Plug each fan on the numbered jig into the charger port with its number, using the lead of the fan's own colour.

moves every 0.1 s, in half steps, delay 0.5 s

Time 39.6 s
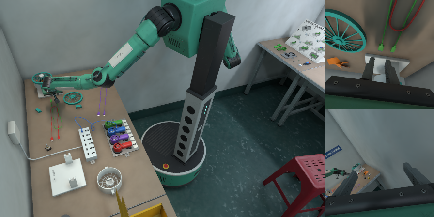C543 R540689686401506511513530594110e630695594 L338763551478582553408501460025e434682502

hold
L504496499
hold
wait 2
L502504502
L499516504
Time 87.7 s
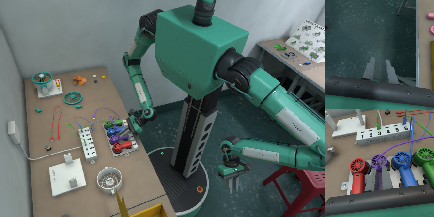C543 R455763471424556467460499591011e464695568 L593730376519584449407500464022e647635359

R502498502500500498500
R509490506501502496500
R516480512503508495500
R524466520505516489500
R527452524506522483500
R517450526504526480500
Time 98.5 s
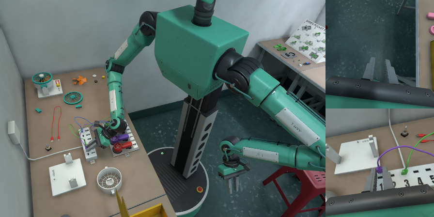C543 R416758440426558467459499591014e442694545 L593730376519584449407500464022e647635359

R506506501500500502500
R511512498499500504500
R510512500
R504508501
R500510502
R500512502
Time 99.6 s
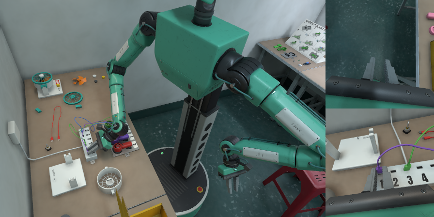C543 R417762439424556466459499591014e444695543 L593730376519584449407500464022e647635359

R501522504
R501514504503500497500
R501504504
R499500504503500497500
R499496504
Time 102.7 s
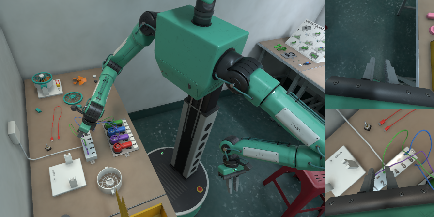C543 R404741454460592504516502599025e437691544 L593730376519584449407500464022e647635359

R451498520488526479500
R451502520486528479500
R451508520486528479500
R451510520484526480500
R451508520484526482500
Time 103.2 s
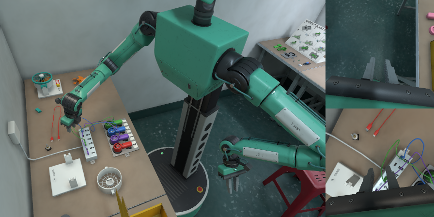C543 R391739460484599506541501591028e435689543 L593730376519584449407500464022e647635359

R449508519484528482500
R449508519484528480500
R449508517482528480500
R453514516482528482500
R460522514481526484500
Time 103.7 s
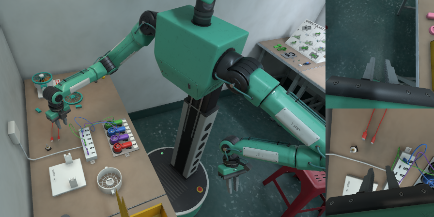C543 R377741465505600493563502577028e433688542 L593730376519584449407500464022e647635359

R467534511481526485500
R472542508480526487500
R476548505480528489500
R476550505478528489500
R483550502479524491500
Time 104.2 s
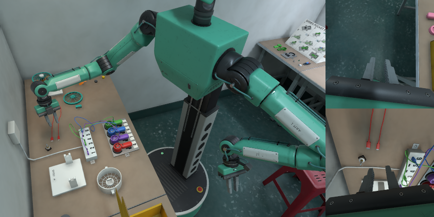C543 R364745469519595474581500559028e430687537 L593730376520584449407500464022e647635359

R489546502485518495500
R496536501491512496500
R500524500495508497500
R502512502496504499500
hold
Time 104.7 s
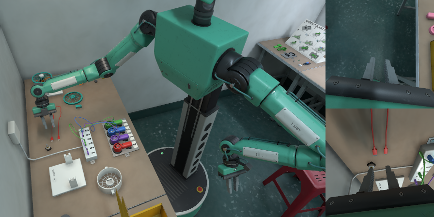C543 R358756470521586454591499540028e430688531 L593730376519584449407500464022e647635359

hold
hold
hold
hold
R502496500
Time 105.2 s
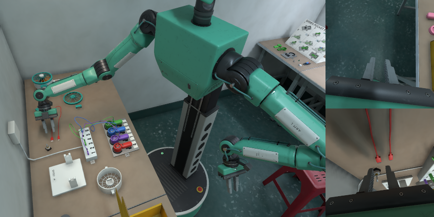C543 R357764470519582446595499533028e430688528 L593730376520584449407500464022e647635359

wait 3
R502508498
R503518495
R505528487
R505534485500500502500
R507536487
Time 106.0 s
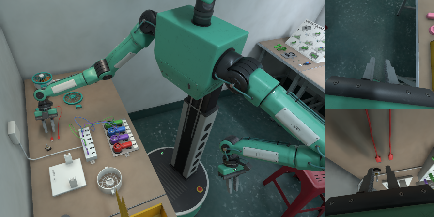C543 R357763470519582446595499533028e430688529 L593730376520584449407500464022e647635359

R503530495
R502520498
R502510500
R502504500
hold
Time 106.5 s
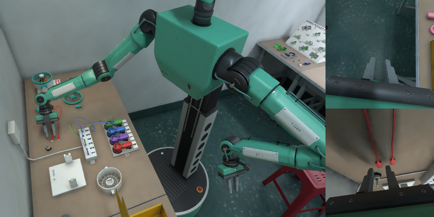C543 R357772467519582446594500533028e428687523 L593730376520584449407500464022e647635359

hold
R502500502500500500472
hold
R502502502
hold
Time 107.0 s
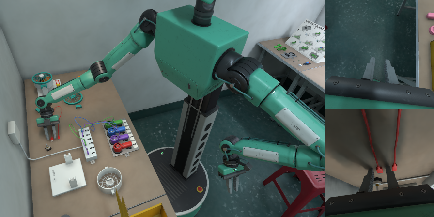C543 R357774467519582446594500533028e427686520 L593730376519584449407500464022e647635359

hold
hold
R503488503504496501500
R503472505509490504500
R502446509515484507500
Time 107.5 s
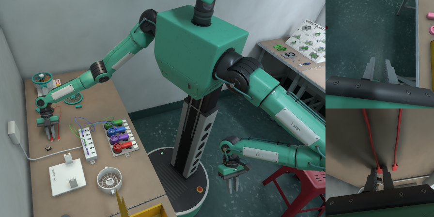C543 R357774467518582446594500533014e426686520 L593730376519584449407500464022e647635359

R505430515518478510500
R511426525520474513500
R515430532520472513500
R517432536519472515500
R516434538521472515500
R516434540521472515500
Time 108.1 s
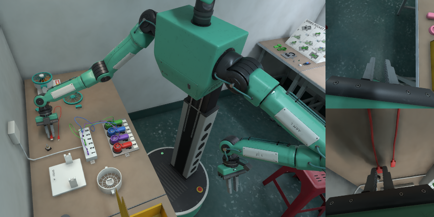C543 R358767468519587454591501541014e429688527 L593730376520584449407500464022e647635359

R514434538521472515500e497484542
R517434536519470516500
R521440535519470516500
R533450538518472518500
R546464535516472520500
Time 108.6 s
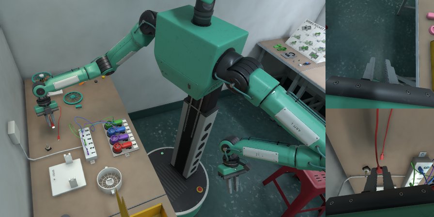C543 R362747477515597479577502564014e430686542 L593730376520584449407500464022e647635359

R556474533514472521500
R561478530514472521500
R565480529513472523500
R564482524511472523500
R561486513511472523500
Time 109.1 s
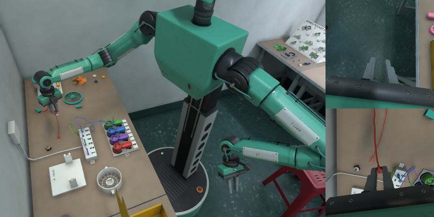C543 R368734486503600497560501580014e432681557 L593730376520584449407500464022e647635359

R558492498509472523500e518494529
R554500477507472524500
R554506461505472526500
R552508452502470527500
R552508450502470527500
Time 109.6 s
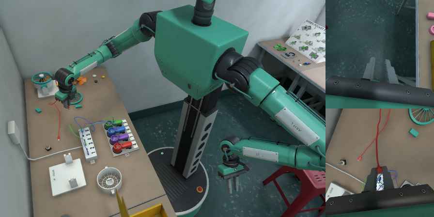C543 R385729493479597507535501594014e437675573 L593730376520584449407500464022e647635359

R552510450502472527500
R550512452502472527500
R542524456501472525500
R535536463498472526500
R527550471494472525500e530518503
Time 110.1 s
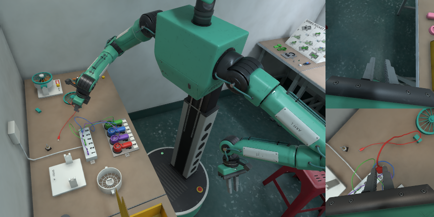C543 R397730485457590504512501599014e441678573 L593730376520584449407500464022e647635359

R520560476492472525500
R517564477492472525500
R515562477494472525500
R511558480495474523500
R502554484494478519500
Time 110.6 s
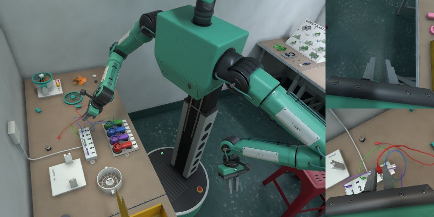C543 R408736473437578492487500599014e446684570 L593730376519584449407500464022e647635359

R488540487495484511500
R480526489497492505500
R475512490
R479506493
R487502495500500500500
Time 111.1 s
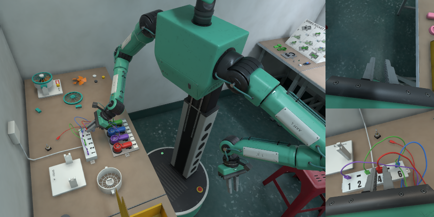C543 R411754466426560470462499593014e452688570 L593730376519584449407500464022e647635359

R492500498
hold
hold
hold
R504506499500498502500
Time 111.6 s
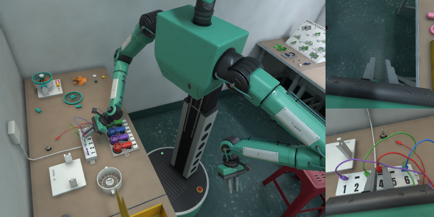C543 R406758463426558467459500591014e451689567 L593730376519584449407500464022e647635359

R509512498497498503500
R508512500497500503500
R504510501
R500510502
R500512502
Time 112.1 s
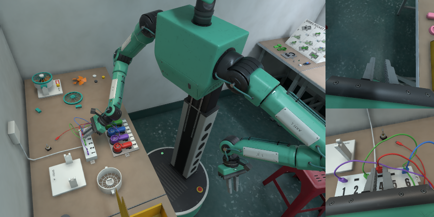C543 R406758463425558467459500591014e451689567 L593730376519584449407500464022e647635359

R500516502
R502518502500500498500
R502522502
R502528502503500495500
R502524502
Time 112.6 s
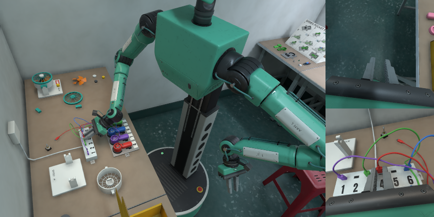C543 R407762462424556466459500591014e453691566 L593730376519584449407500464022e647635359

hold
R502510502501498496500
R502502502500498498500
R502496502
R502492502
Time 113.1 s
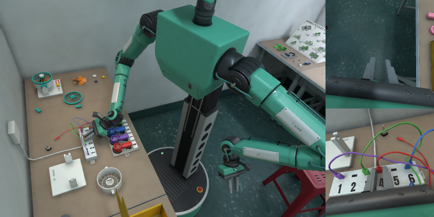C543 R406764462424555466459500591014e454692565 L593730376519584449407500464022e647635359

hold
hold
R502494502500500502511
R502494502500502502500
R509492506500506498500
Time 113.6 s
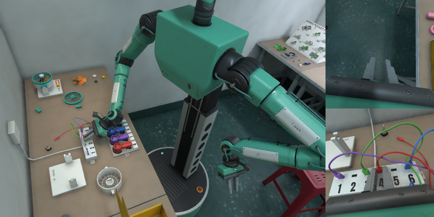C543 R406764462425556465458500591014e453692565 L593730376520584449407500464022e647635359

R516484510501510494500
R525470518505518489500
R528458523505526485500
R520456519504530482500
R509462516502532482500
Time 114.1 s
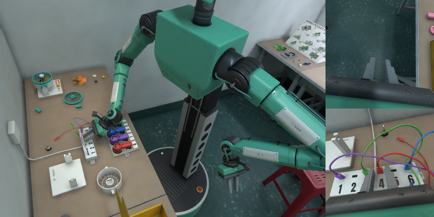C543 R407763463424556466459500591025e453692565 L593730376519584449407500464022e647635359

R495466511502534480500
R490468510502534480500
R488470508502532480500
R490470510500532480500
R490470510500534480500
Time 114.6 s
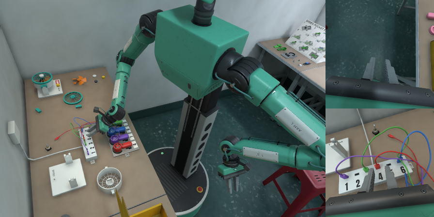C543 R412754467427566483478501597025e456693566 L593730376519584449407500464022e647635359

R488472510500534480500
R482478506496532481500
R478484507494532482500
R475488509492532482500
R474488508490534481500
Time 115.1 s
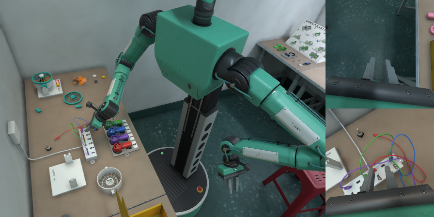C543 R410747469439579503507501600025e456696559 L593730376519584449407500464022e647635359

R472490508490532481500
R470492506489532483500e503512468
R470490504489532483500
R472490506489534483500
R472490506489532483500
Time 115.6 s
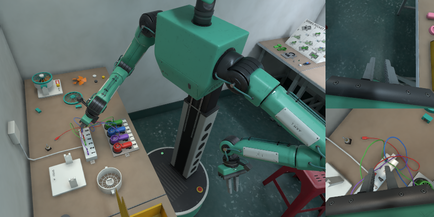C543 R404742470457589514536502593025e455699551 L593730376519584449407500464022e647635359

R472490504490532481500
R472492504489532483500
R470494504487534485500
R470500504484532488500
R469504503482532490500
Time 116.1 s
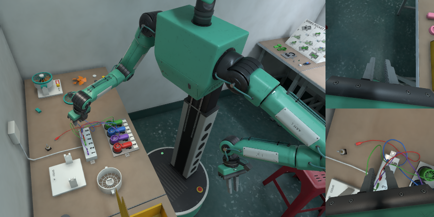C543 R397740472476596515562503578025e455701543 L593730376519584449407500464022e647635359

R469506501481532492500
R469508501481532494500
R469508501481532494500
R467508501481532494500e506506475
R467508501481532494500e504506472
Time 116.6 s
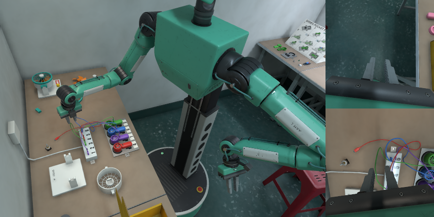C543 R388739472495600506584501555025e453702536 L593730376519584449407500464022e647635359

R467506501481530494500e503504476
R469508501481532494500
R471510500481532494500
R473516500480532498500
R478520499480532500500
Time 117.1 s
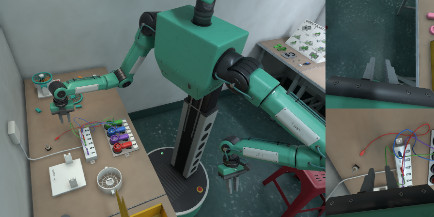C543 R381741472500600491595502531025e455703531 L593730376519584449407500464022e647635359

R482526500481532502500
R486528499481532504500
R486530499480532506500
R486532499480532506500
R486530499480530506500
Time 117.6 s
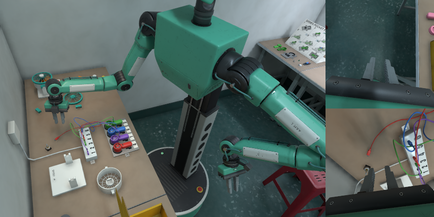C543 R373745472500596473600501502025e457705526 L593730376520584449407500464022e647635359

R486532499480530506500
R487536501482528506500
R492540500485526505500e530508476
R496534501489518504500
R498522502493512503500
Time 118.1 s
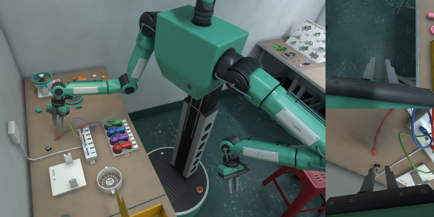C543 R368752471487590458596501473025e465708522 L593730376519584449407500464022e647635359

R500512502
hold
R500498502500500502500
hold
hold
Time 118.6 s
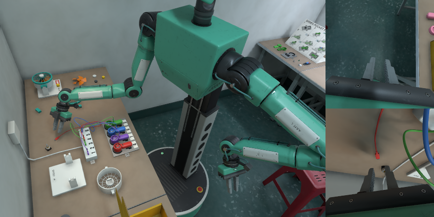C543 R366762471473583451588500452025e471709518 L593730376519584449407500464022e647635359

R498508500
R497518497
R493532492
R492540490498502500500
R495540493
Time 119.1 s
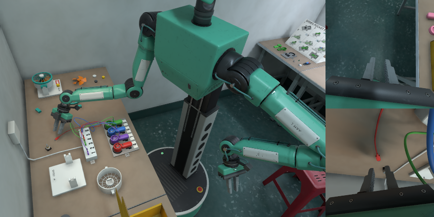C543 R366763471472582450588500452025e472710518 L593730376519584449407500464022e647635359

R497532497
R498520502
R500512502
hold
R502502500500500500475
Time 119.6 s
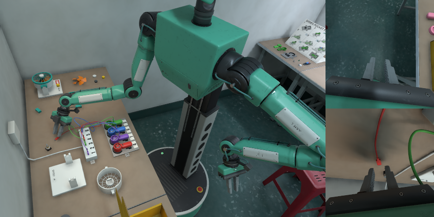C543 R364770468472582450587500451025e469709516 L593730376519584449407500464022e647635359

hold
hold
hold
hold
hold
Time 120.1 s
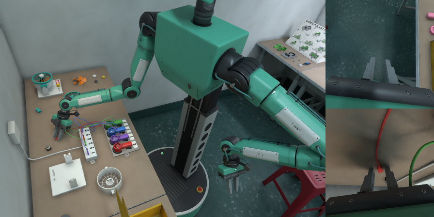C543 R364774468472582450587500451024e468708516 L593730376519584449407500464022e647635359

R500494502502496500500
R502484502504488499500
R503464505507478497500
R506452510509472496500e478492518
R508450526511468496500e474492525
R511458541511464496500
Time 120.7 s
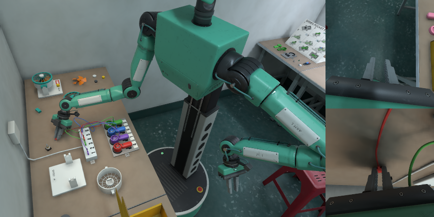C543 R364773468473582450588500453011e468708516 L593730376519584449407500464022e647635359

R511466560513464497500
R512470568515464497500
R513472572515464499500
R514474575515464499500
R514474577515464499500
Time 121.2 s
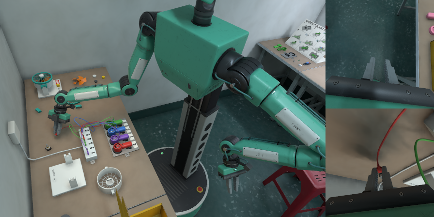C543 R366763473487587453597501475011e463707523 L593730376519584449407500464022e647635359

R515472573515464499500
R520470566515466499500
R528466557514466501500e501488549
R543462544515466505500
R555460531515466507500
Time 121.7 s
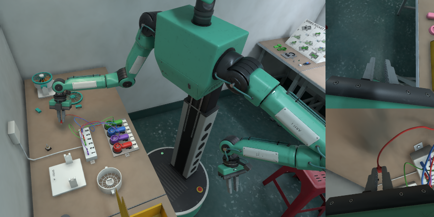C543 R369756493503593464599501511011e458703539 L593730376520584449407500464022e647635359

R561456522517466508500
R564456518515466507500
R564456518515466507500
R564456518514466509500e526486547
R562456518514468509500
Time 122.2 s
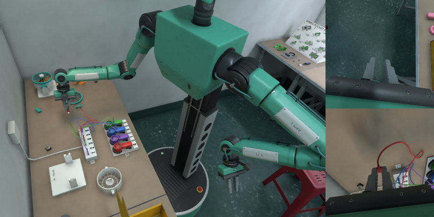C543 R380747505507598479591502540011e460700553 L593730376520584449407500464022e647635359

R562456516514468509500
R562464506514468509500
R561472493512468513500
R559484474509468516500
R560494458508468520500e518498512
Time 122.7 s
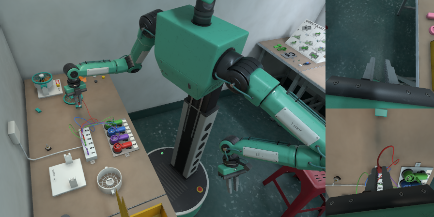C543 R394736509503600493577502564011e467697566 L593730376520584449407500464022e647635359

R561502448508470520500e516504502
R560502444507470522500e513504499
R560502444505470522500e507504497
R562502444505468522500e506506493
R562502444505468522500e503508488
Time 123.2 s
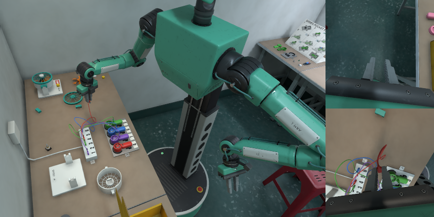C543 R410731505490599504555503583011e472693575 L593730376520584449407500464022e647635359

R560500442507468522500e502510482
R560500444505470522500e501514478
R560500444505470522500e504516474
R560502444505470522500
R560502444505470522500
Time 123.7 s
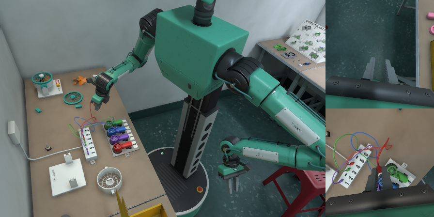C543 R427731488467594504527505596011e474695573 L593730376520584449407500464022e647635359

R559512447505470524500
R556524453503470525500
R553540463499472524500
R552552469494472525500
R551560472492472525500
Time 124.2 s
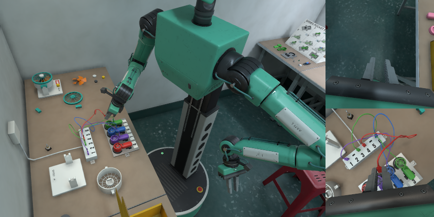C543 R441732474450586499502502600011e474699566 L593730376520584449407500464022e647635359

R551560474492472525500
R544560477493474523500
R535556481493476523500
R519546488494480517500
R507534495495488511500
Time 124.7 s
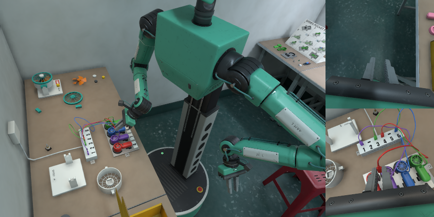C543 R455744462432571482475500597011e477701564 L593730376519584449407500464022e647635359

R500520500497494505500
R502510502
hold
hold
hold
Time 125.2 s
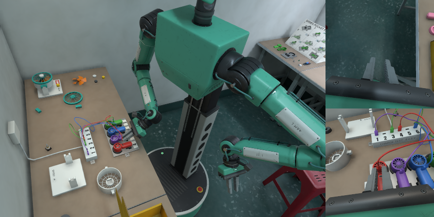C543 R461756458425558467459499591011e478701563 L593730376519584449407500464022e647635359

hold
hold
R497500503
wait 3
R502506502
R502512500498500502500
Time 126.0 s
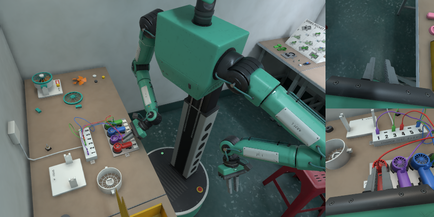C543 R461757458425558467459499591011e478701564 L593730376519584449407500464022e647635359

R502514498497500503500
R500512498
R500512500
R500510502
R502510502
R502512502
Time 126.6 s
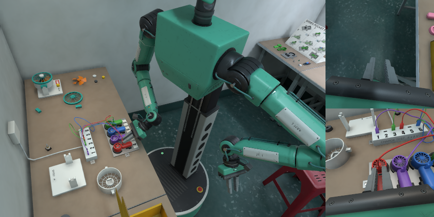C543 R461759458425556466459500591011e479701563 L593730376519584449407500464022e647635359

R502514502
R499518504
R499524504501500496500
R499528504504500493500
R499524504
